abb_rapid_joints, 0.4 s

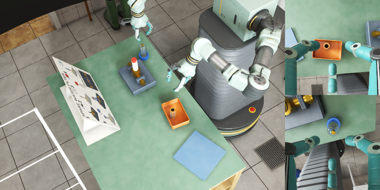R joints 106 44 -99 100 -114 109 -23, 503 -236 205, 1 0 -100, -73 -69 -1, 55, tips 0 -36 147, 31 18 147, -31 17 146. L joints 98 43 -82 120 -144 107 -22, 540 172 253, 54 -5 -84, 35 -90 28, 55, tips 0 36 146, 31 -18 147, -31 -18 146. Torso joints 338. Camera 1020 938 1603, -20 -50 -84, -87 49 -9
T_ROB_R: MoveAbsJ [106.2,43.6,-99.4,100.0,-113.6,108.8,-22.9], vmax, fine, tool0;
T_ROB_R: g_MoveTo 55.3;
T_ROB_R: Set_thumb [0.0,-35.7,146.9];
T_ROB_R: Set_index [31.2,17.8,146.8];
T_ROB_R: Set_middle [-30.7,17.5,146.2];
T_ROB_L: MoveAbsJ [98.0,43.5,-82.4,120.3,-143.6,106.5,-22.1], vmax, fine, tool0;
T_ROB_L: g_MoveTo 55.5;
T_ROB_L: Set_thumb [0.0,35.9,146.4];
T_ROB_L: Set_index [31.1,-17.6,146.6];
T_ROB_L: Set_middle [-30.9,-17.6,146.5];
Set_torso [338.5];

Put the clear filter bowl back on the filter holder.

T_ROB_R: MoveAbsJ [102.0,44.7,-102.4,102.3,-114.3,101.6,-41.9], vmax, fine, tool0;
T_ROB_R: g_MoveTo 55.9;
T_ROB_R: Set_thumb [0.0,-35.8,146.9];
T_ROB_R: Set_index [31.3,17.9,146.9];
T_ROB_R: Set_middle [-31.0,17.7,146.3];
T_ROB_L: MoveAbsJ [98.1,43.5,-82.4,120.4,-143.6,106.6,-22.0], vmax, fine, tool0;
T_ROB_L: g_MoveTo 55.6;
T_ROB_L: Set_thumb [0.0,36.0,146.4];
T_ROB_L: Set_index [31.7,-17.4,146.4];
T_ROB_L: Set_middle [-31.2,-17.9,146.5];
